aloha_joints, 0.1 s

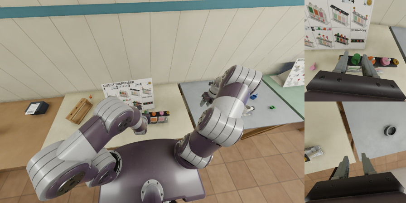R joints 41 17 41 80 0 42 145, 367 -455 1068, 0 1 -100, -10 -99 -1, 38. L joints -47 -5 77 100 -137 45 -7, 379 -1 1035, 76 -12 -63, -16 -99 0, 41. Torso joints 843. Base. Camera 12 -11 1707, 56 -8 -82, -14 -99 0
[-0.828, -0.089, 1.345, 1.748, -2.392, 0.781, -0.120, 0.44, 0.715, 0.302, 0.715, 1.396, 0.005, 0.732, 2.527, 0.41, 0.843, 0.000, 0.000, 0.000]

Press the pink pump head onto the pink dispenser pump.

[-0.880, -0.013, 1.202, 1.775, -1.984, 0.757, -0.215, 0.48, 0.715, 0.305, 0.715, 1.393, 0.005, 0.733, 2.527, 0.41, 0.843, 0.000, 0.000, 0.000]
